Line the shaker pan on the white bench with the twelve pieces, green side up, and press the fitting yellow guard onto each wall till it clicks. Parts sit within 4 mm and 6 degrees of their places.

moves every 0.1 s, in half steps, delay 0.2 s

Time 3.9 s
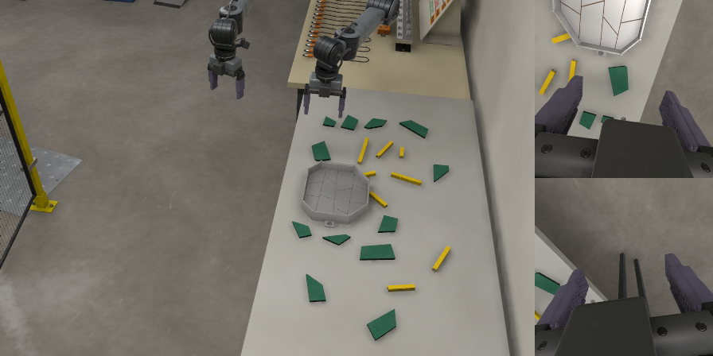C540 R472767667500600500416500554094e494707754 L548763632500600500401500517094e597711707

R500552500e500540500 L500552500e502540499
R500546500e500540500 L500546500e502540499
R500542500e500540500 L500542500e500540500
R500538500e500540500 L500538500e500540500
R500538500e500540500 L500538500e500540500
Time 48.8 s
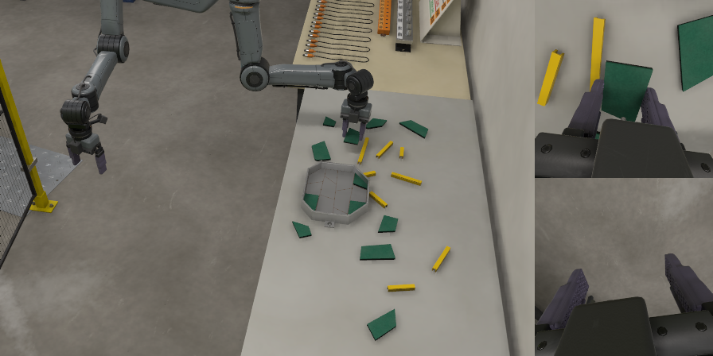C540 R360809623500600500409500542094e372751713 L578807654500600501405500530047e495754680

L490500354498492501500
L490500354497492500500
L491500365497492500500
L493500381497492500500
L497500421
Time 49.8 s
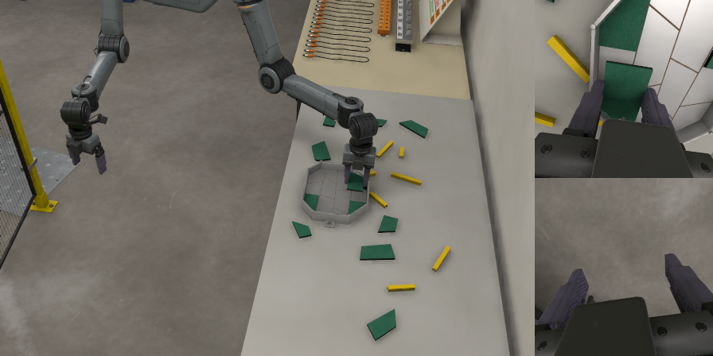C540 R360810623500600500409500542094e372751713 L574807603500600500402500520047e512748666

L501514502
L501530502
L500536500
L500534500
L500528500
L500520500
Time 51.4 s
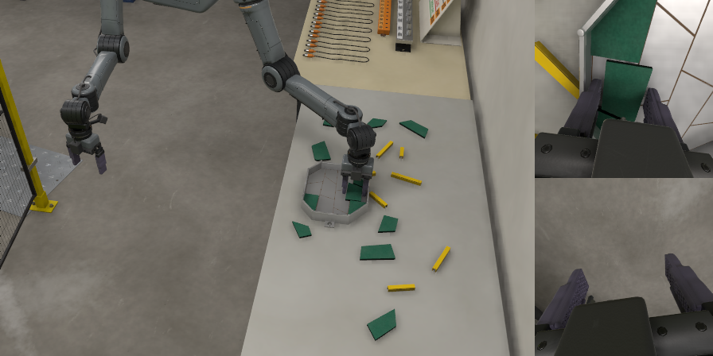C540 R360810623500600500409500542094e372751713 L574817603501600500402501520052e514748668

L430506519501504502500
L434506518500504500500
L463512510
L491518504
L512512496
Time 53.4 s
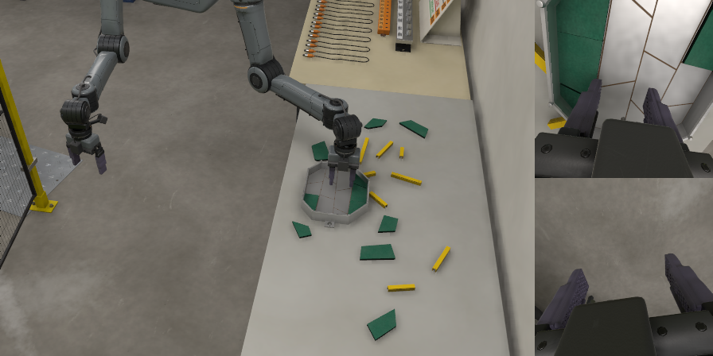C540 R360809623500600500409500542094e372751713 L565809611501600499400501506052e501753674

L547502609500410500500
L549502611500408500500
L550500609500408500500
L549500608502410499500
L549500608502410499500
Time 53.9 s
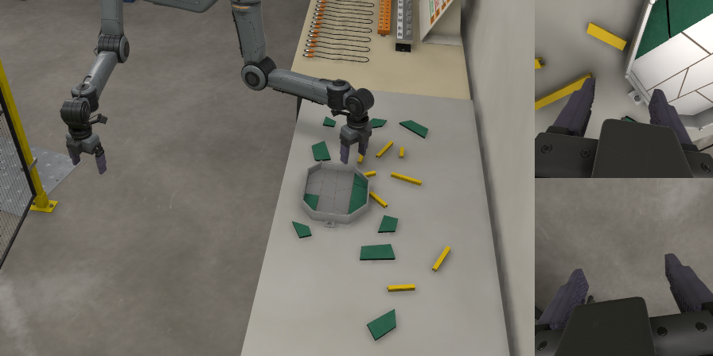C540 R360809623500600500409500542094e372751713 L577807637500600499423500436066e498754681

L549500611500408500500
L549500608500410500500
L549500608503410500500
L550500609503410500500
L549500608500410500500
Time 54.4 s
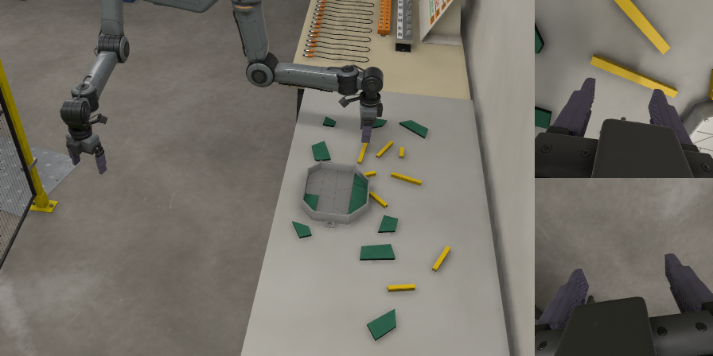C540 R360809623500600500409500542094e372751713 L590807667500600499501499400066e502754686

L546498600500416500500
L541498587502428499500
L527500557502452499500
L512500531502476499500
L504500509502490499500
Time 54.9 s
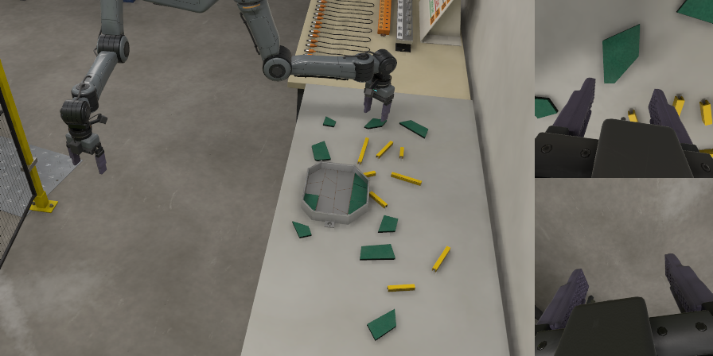C540 R360810623500600500409500542094e372751713 L604807698500600500577500436066e516750691

hold
L500500500
L500500500500502500500
L500504500
L501522502
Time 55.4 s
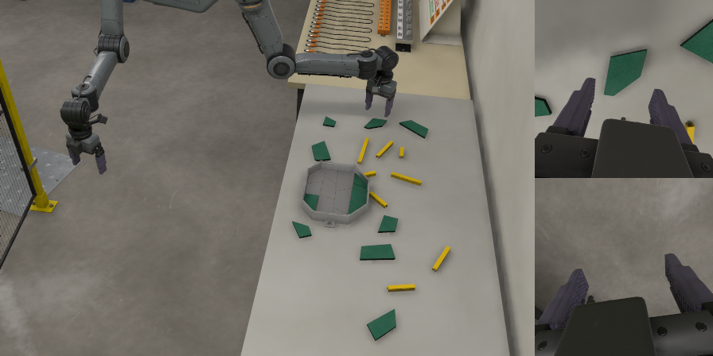C540 R360810623500600500409500542094e372751713 L605807700500600500582500442066e516750691

L504540505
L506550508500502500500
L508552507
L505536504
L501516502500500500460
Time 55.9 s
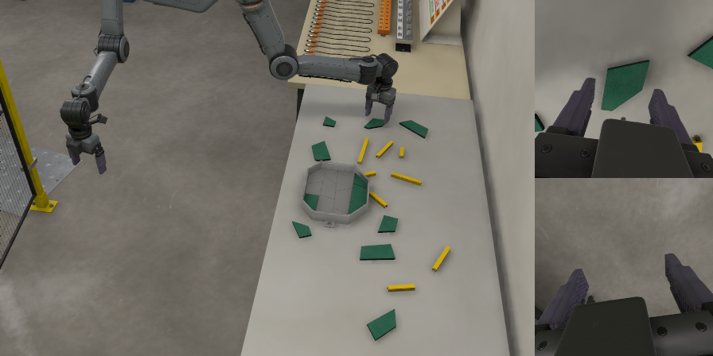C540 R360810623500600500409500542094e372751713 L606818701500600500581500441066e519749689

L501506502500500500460
L501504502500500500460
L500502500
L500500500500500500460
L500500500500500500490
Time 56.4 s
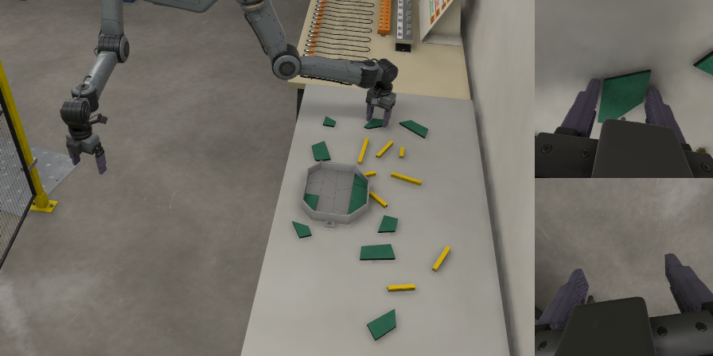C540 R360810623500600500409500542094e372751713 L606820702500600500581500441049e520748688

L500500500500500500490
L500500500500500500490
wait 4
L494474492500508500500
L485448479500520500500
L465442452500546500500
L446446426500572500500
L433468408500588500500
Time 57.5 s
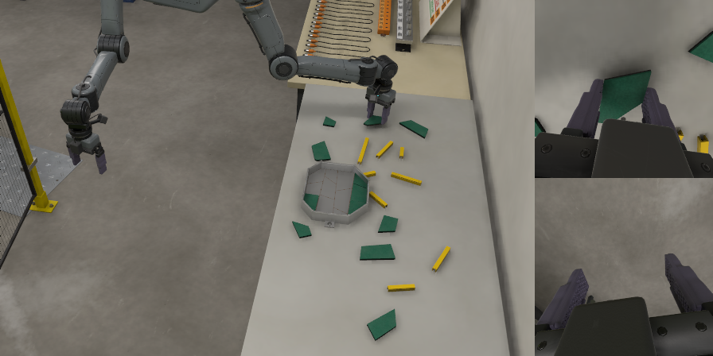C540 R360810623500600500409500542094e372751713 L604813698500600500573500432049e513751690

L428490399500596503500
L426500395500600503500
L426500395500602500500
L426502395498602501500
L427502397498600501500
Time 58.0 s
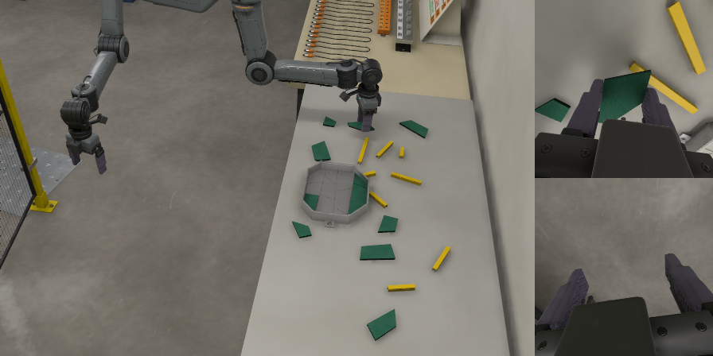C540 R360810623500600500409500542094e372751713 L585807672500600501493501400049e494755688

L429500396500600500500
L427500397500598500500e472500486
L426500395500600503500
L427500397500598503500
L433500405500592500500
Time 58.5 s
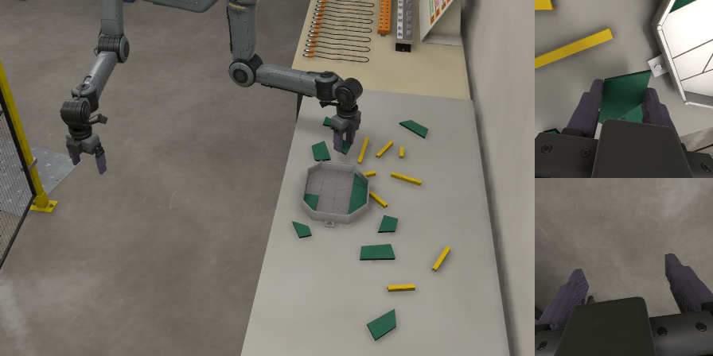C540 R360810623500600500409500542094e372751713 L565807643501600501414501449049e486755685

L441502419500580500500
L461502444498554501500
L480500470498528501500
L493500488498512501500
hold
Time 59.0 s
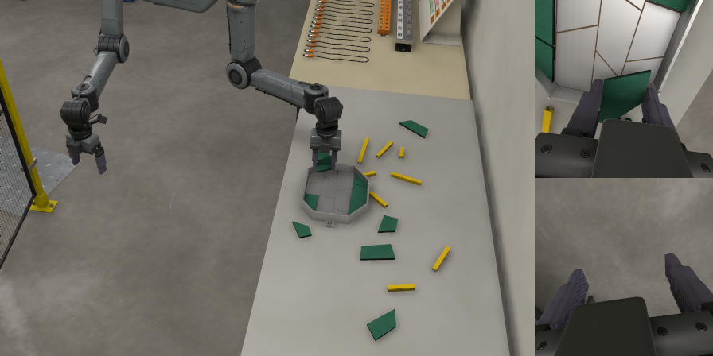C540 R360809623500600500409500542094e372751713 L550807622501600500402501518049e485755682

hold
hold
L501514502
L501530502
L500536500
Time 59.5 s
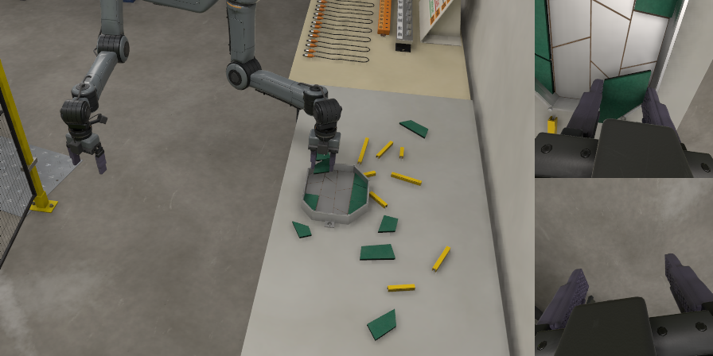C540 R360809623500600500409500542094e372751713 L549807621500600499402500521049e486755682

L500536500
L500530500500500500500
L500522500
L500514500
L500510500500500500514
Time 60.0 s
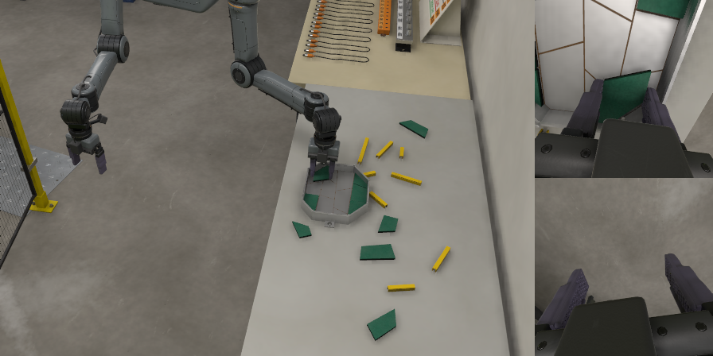C540 R360810623500600500409500542094e372751713 L549816621500600500402500521049e489755685

L500506500500500500505
hold
hold
L500498500
L500490500
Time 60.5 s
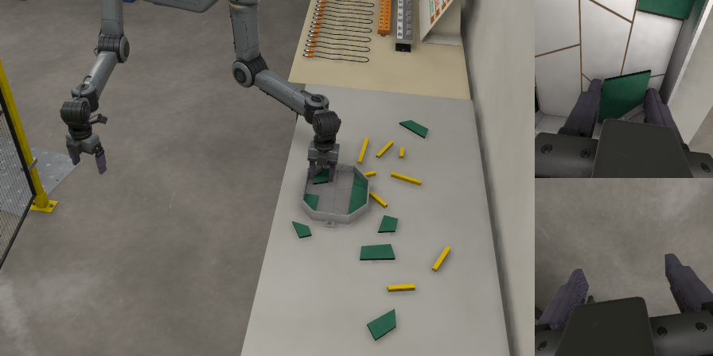C540 R360810623500600500409500542094e372751713 L549818621500600500402500521063e490755686

L504482499
L531488495500502500500
L559498489
L575502487500502500500
L569504489500504500500
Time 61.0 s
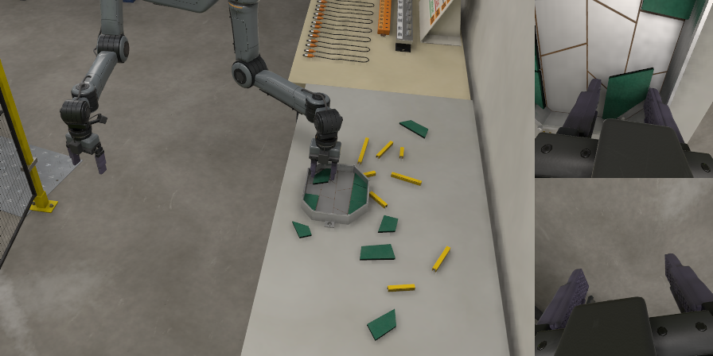C540 R360809623500600500409500542094e372751713 L554816620500600500402500522054e494755682

L540510493
L509516499
L488514507
L477506512
L477500512
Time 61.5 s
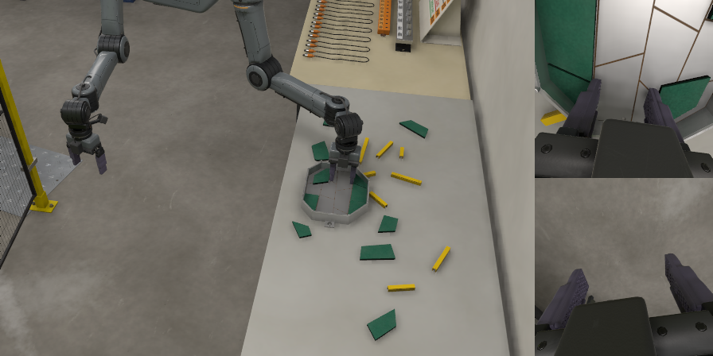C540 R360810623500600500409500542094e372751713 L565818618500600500403500524054e502753679

L479500513
hold
L497500502
hold
hold
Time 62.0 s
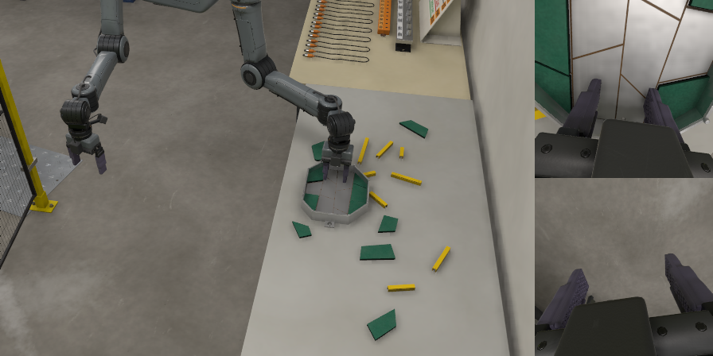C540 R360810623500600500409500542094e372751713 L560819621500600500403500523054e497754682

L500500500
L504496499
L507476502
L508456511
L521448542
L534452577500502500506
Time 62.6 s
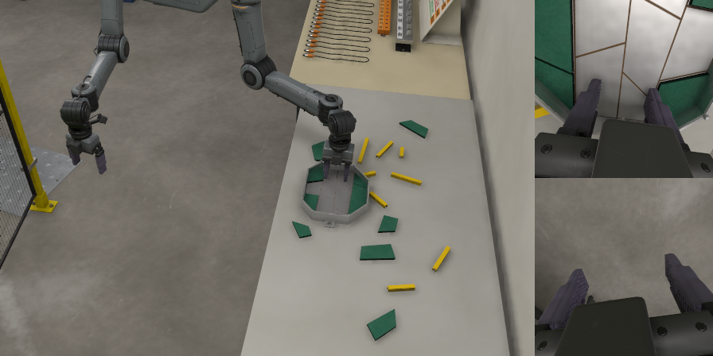C540 R360810623500600500409500542094e372751713 L561815622500600500403500524054e496754680

L540472609502504499500
L540492629
L531500638500502500500
L520500636500504500500
L506500634
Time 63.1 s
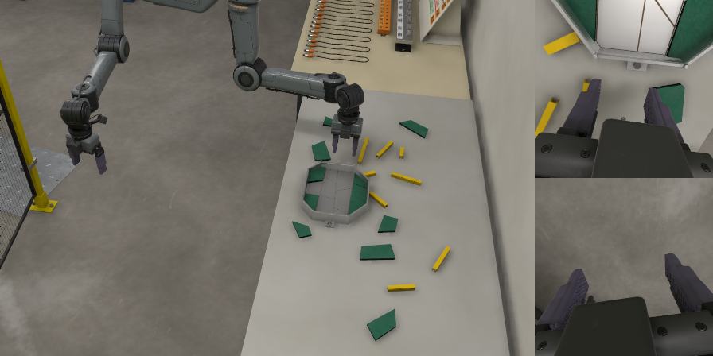C540 R360810623500600500409500542094e372751713 L571807649500600500403500525059e489755680

L495500632503504500500
L484502631
L475500625500502500500
L467500611500502500500
L467500591502502499500e480498497
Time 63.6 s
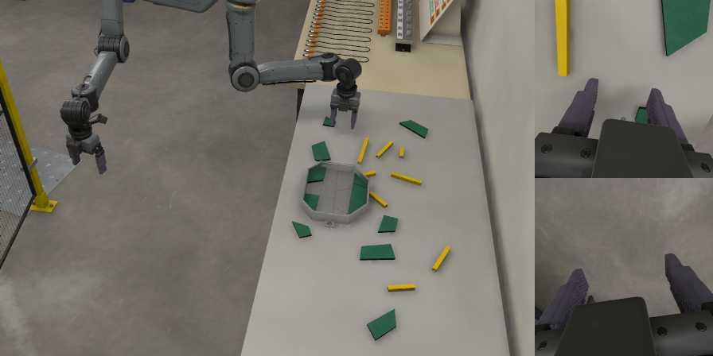C540 R360810623500600500409500542094e372751713 L570807686500600500404500529060e484754677

L475500560e482500506
L485500531503502500500e489500505
L495500511e494500505
L500500503500500500500e498500504
hold
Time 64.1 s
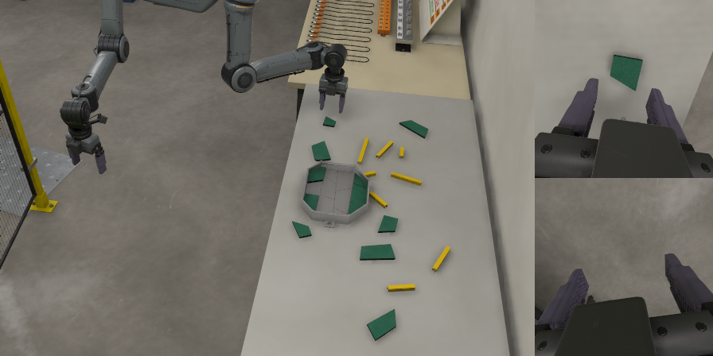C540 R360810623500600500409500542094e372751713 L563807704500600500405500530060e481754677

L502500499
L502502499
L502520499
L500540500
L498552501
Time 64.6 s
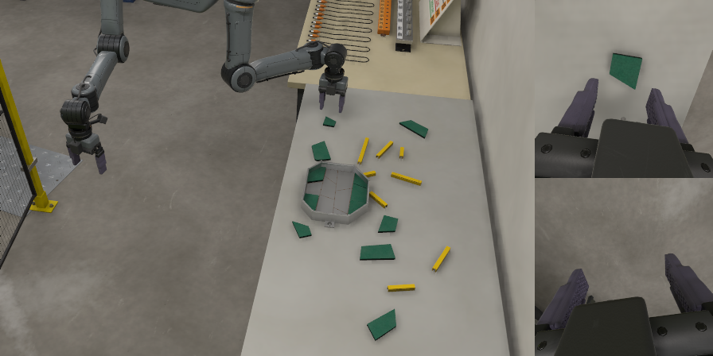C540 R360810623500600500409500542094e372750713 L563808704500600500405500530060e481754678

L500552500
L499536498
L499516498500498500460
L502506499500498500460
L502504499500500500460
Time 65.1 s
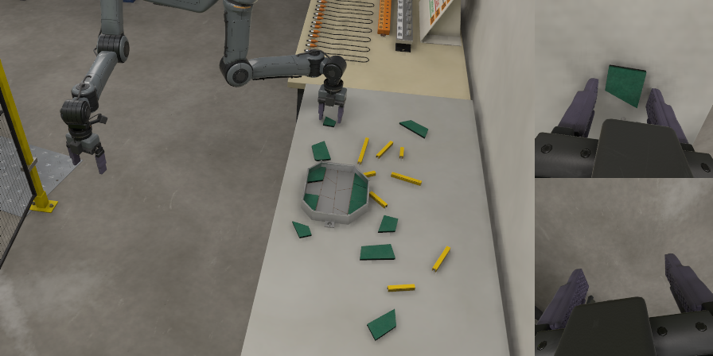C540 R360810623500600500409500542094e372750713 L563820704500600500405500530060e478755688

L500504500
L498502501500500500460
L498500501500500500460
L500500500500500500490
L500500500500500500490
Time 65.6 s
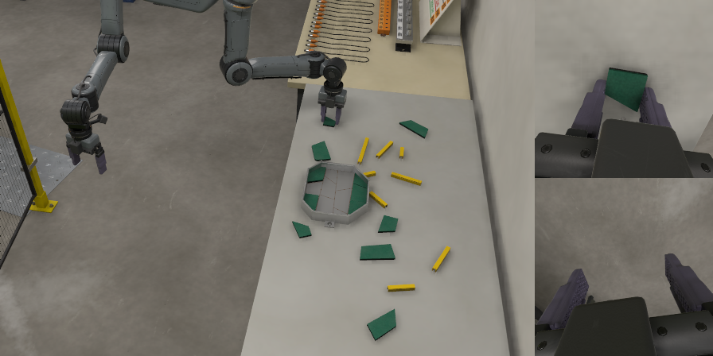C540 R360810623500600500409500542094e372750713 L563820704500600500404500530043e478755688

L500500500500500500490
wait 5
L505474494
L516448481
L535440452
L550444429500498500500
L558464406500496500500
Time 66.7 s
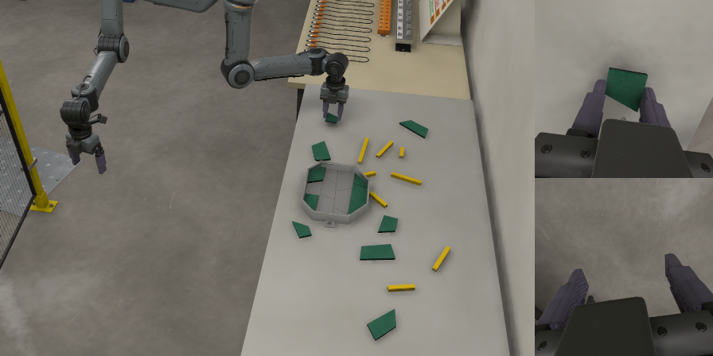C540 R360809623500600500409500542094e372750713 L565813700500600500404500529043e480755684

L556488390500496500500
L548500379500496500500
L538502373497496500500
L528500366497496500500
L518500358
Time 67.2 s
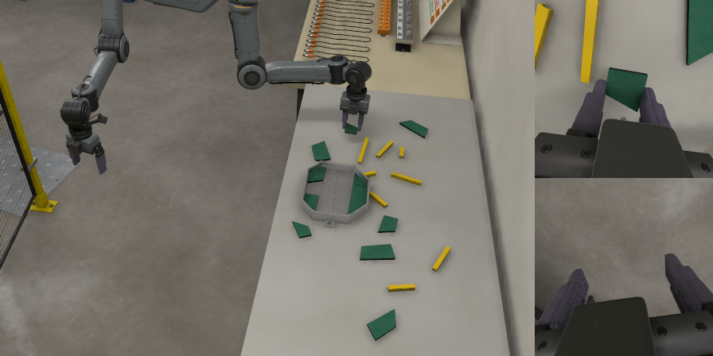C540 R360810623500600500409500542094e372750713 L581807668500600500403500526043e494754682

L504500353499496498500
L495500350
L480500347498496501500
L467498343498496501500
L453498344497496500500
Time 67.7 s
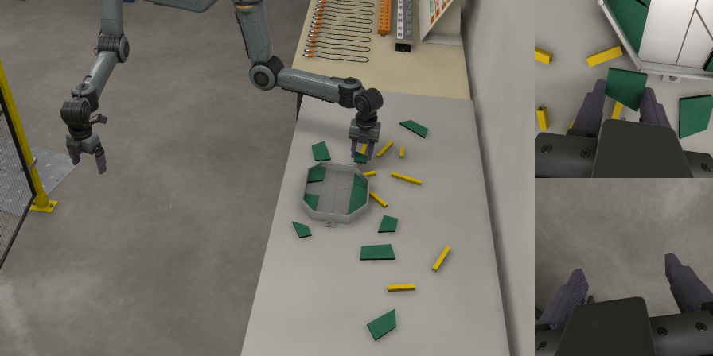C540 R360810623500600500409500542094e372750713 L582807631500600501403500523043e504752678

L441500348497496500500
L432500359
L432498376497498500500
L449500416
L472500458498498501500
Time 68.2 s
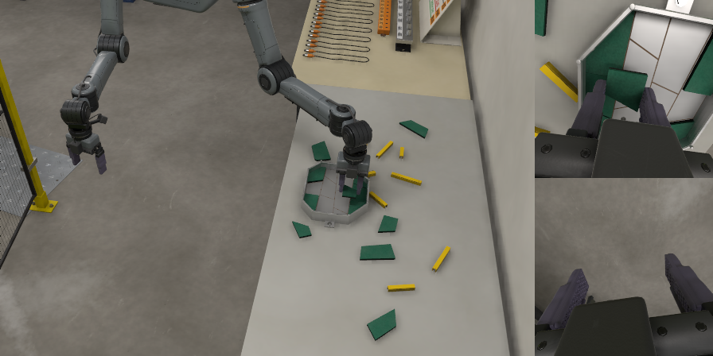C540 R360809623500600500409500542094e372750713 L565807587500600501402500519043e511746659

L488500484
hold
hold
hold
L500514500
L500526500
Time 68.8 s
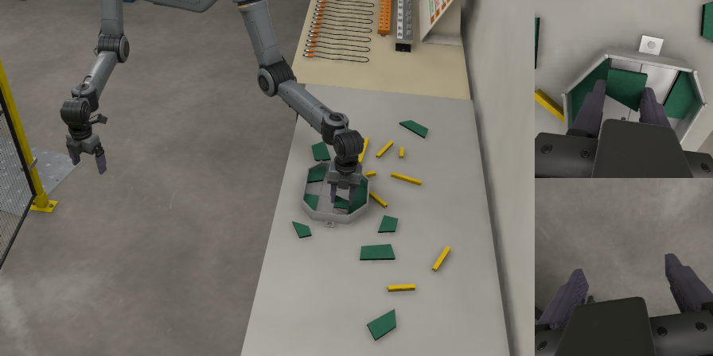C540 R360810623500600500409500542094e372750713 L561807581500600500402500518043e511745656

L501532502
L502530499
L500524497
L499518496
L499514498
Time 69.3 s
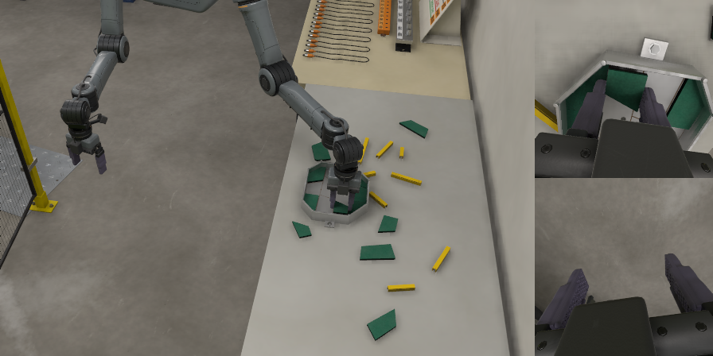C540 R360810623500600500409500542094e372750713 L561814581500600500402500518043e513744655

L500510500
L500506500
L500502500
hold
hold
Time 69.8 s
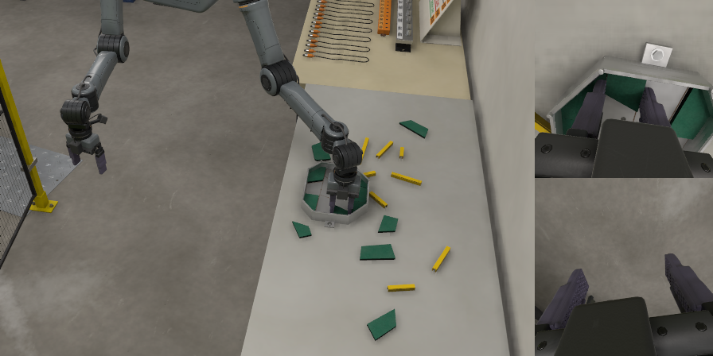C540 R360810623500600500409500542094e372750713 L561817581500600500402500518043e513744655

L500500500500500500514
L500500500500500500505
hold
hold
hold
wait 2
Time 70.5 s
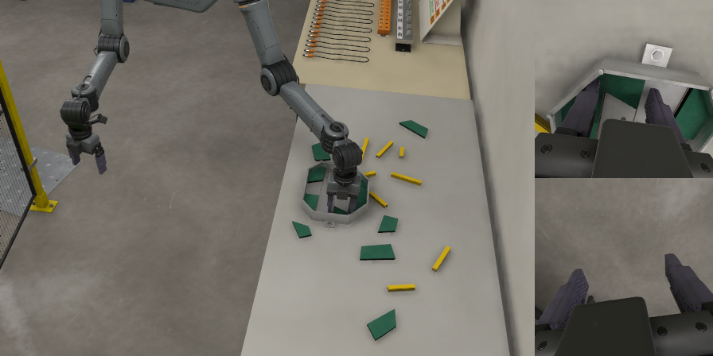C540 R360810623500600500409500542094e372750713 L561817581500600500402500518048e513744655

hold
L499490498
L496470498500498500500
L480458490500492500500
L455456476500482500500
L432466461500472500509
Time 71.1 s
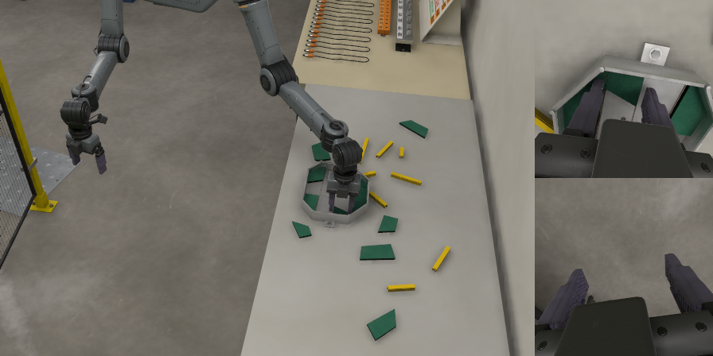C540 R360810623500600500409500542094e372750713 L560813580500600500401500517048e511744656

L415484451500464500500
L409496450500462500500
L413500452501464502500
L433502462501472502500
L462500476500484500500
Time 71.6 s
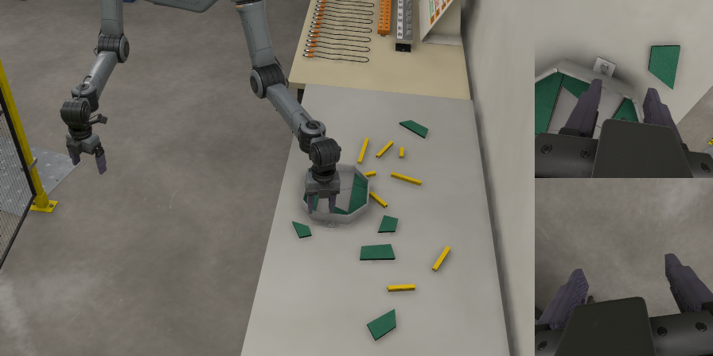C540 R360810623500600500409500542094e372750713 L542807570501600500400501490057e504745652

L484500492500494500500
hold
hold
hold
L499520498
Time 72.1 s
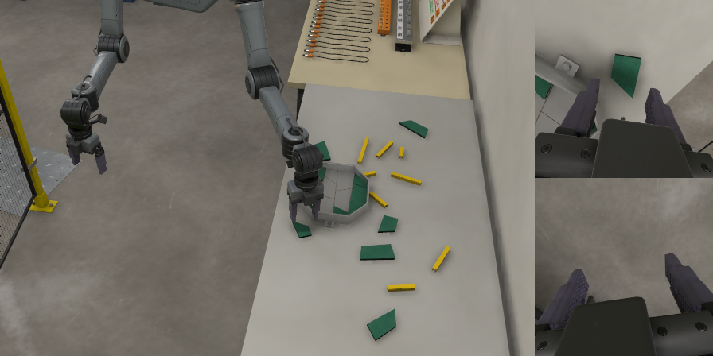C540 R360810623500600500409500542094e372750713 L532807564500600500403500476057e501744649

L500542497500498500500
L500554497
L500552497
L500534497
L500516500499500498460
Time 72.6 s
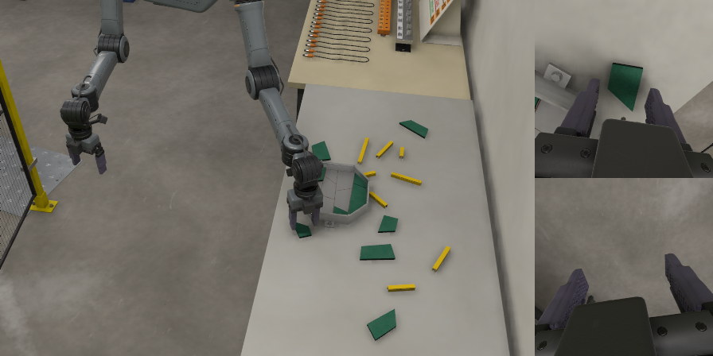C540 R360810623500600500409500542094e372750713 L531818564500600501403500475057e501742646

L500508500499500498460
L498506501500500500460
L500502500
L502502499500500500460
L500502500500500500490
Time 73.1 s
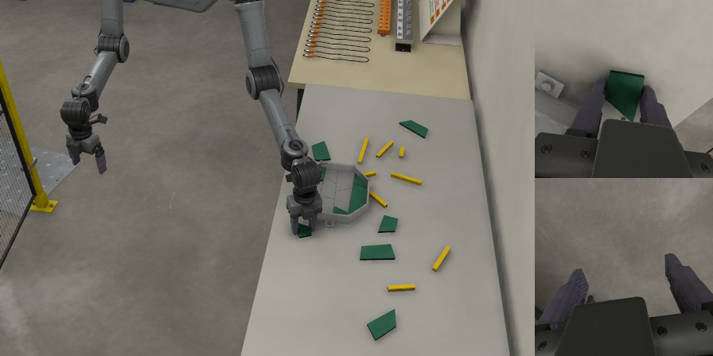C540 R360810623500600500409500542094e372750713 L531820564500600500403501475040e501742646

L500500500500500500490
L500500500500500500490
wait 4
L503474508498492501500
L507448517498480501500
L516442538500456500500
L524446557503430500500
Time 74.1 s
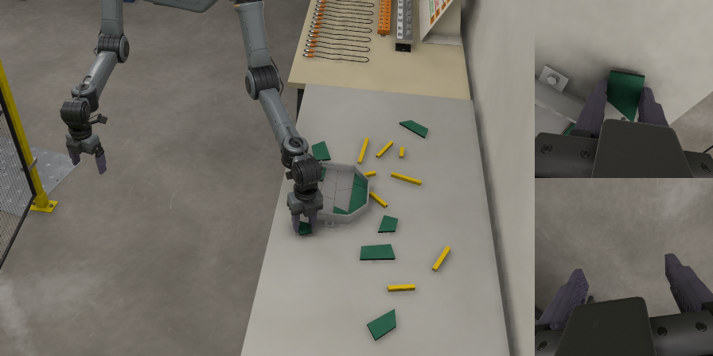C540 R360809623500600500409500542094e372750713 L532814565500600499405500468039e500744649

L529468570501412502500
L532490578500404500500
L533500582502402499500
L532502581503402500500
L535500578501400502500
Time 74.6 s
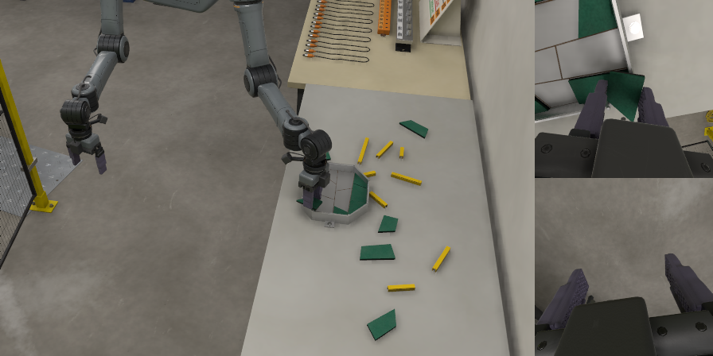C540 R360810623500600500409500542094e372750713 L540807585500600500459500409039e500750664

L535500578500402500500
L533500580500402500500
L533502580500402500500
L533502580502402499500
L532500578503404500500
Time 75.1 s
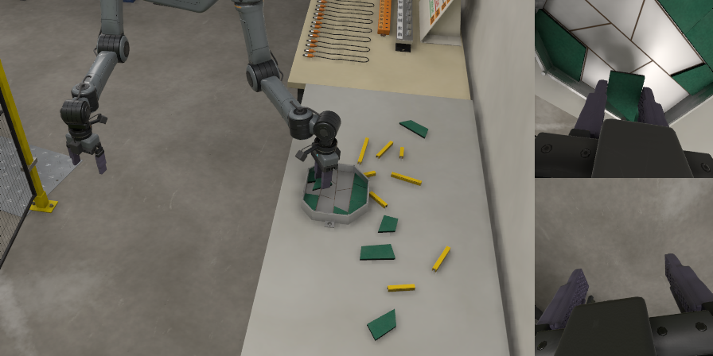C540 R360810623500600500409500542094e372750713 L550807607500600499552499415039e501753677

L531500574501410502500
L529500563500422500500
L518500541500448500500
L508500521500474500500e498502514
L503500508502488499500e496502508
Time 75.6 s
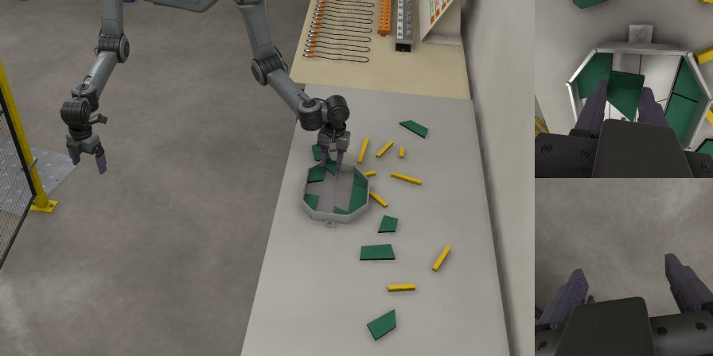C540 R360810623500600500409500542094e372750713 L557807625500600500596500472039e505753685

hold
hold
L500500500
L500502500
L500514500
L499526498
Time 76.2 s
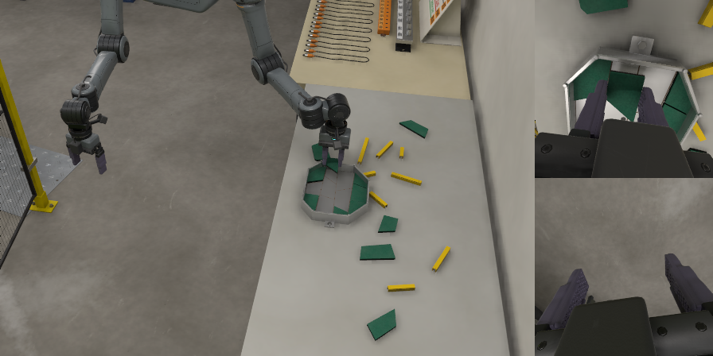C540 R360810623500600500409500542094e372750713 L558807626500600500598500480039e505753687

L499532498
L501532502
L501526504500500500500
L500518503
L501514502
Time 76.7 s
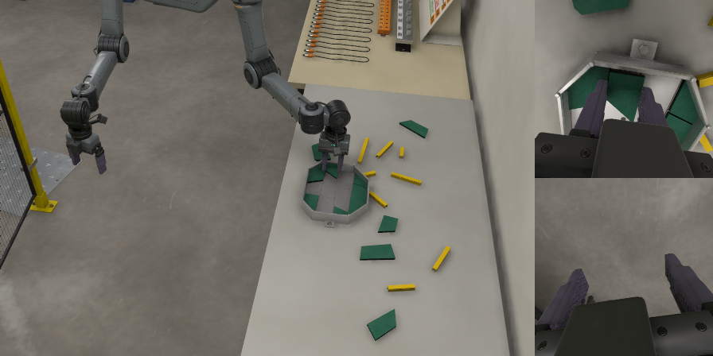C540 R360809623500600500409500542094e372750713 L558814626500600500598500480039e497754680

L500510500
L500506500
hold
hold
hold
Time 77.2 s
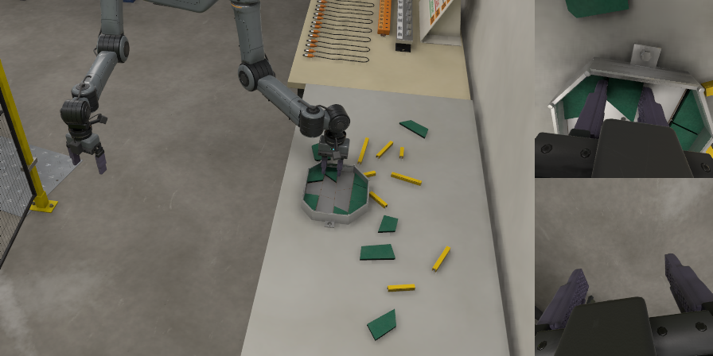C540 R360810623500600500409500542094e372750713 L558817627500600500598500480039e495754678

L500500500500500500515
L500500500500500500505
hold
hold
hold
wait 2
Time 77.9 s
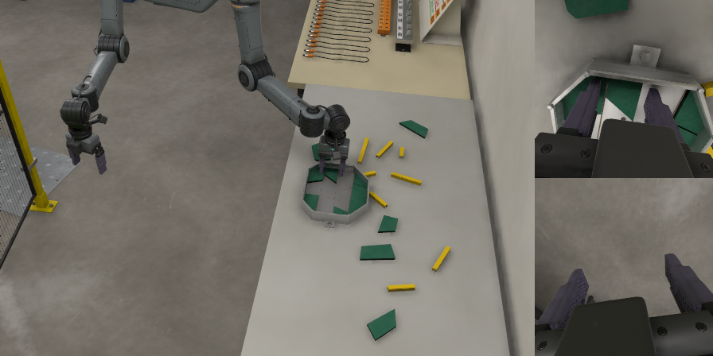C540 R360810623500600500409500542094e372750713 L558817627500600500598500480054e495754678

hold
L496488495
L492468486500502500500
L480456465500506500500
L457454435500512500500
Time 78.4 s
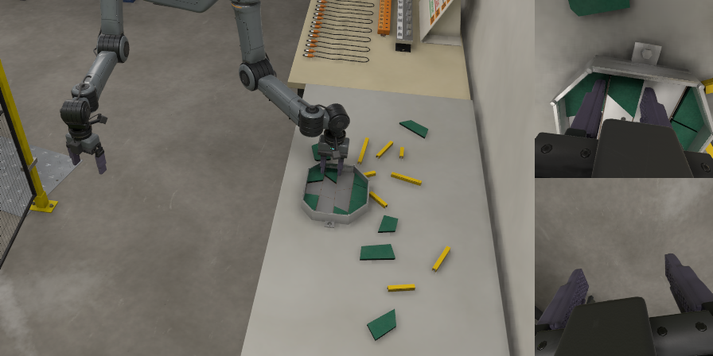C540 R360809623500600500409500542094e372750713 L557814625500600500598500479044e498754680

L440466410500516503519
L432486396500516503500
L429498389500516500500
L427500390500518500500
L428498391498518501500
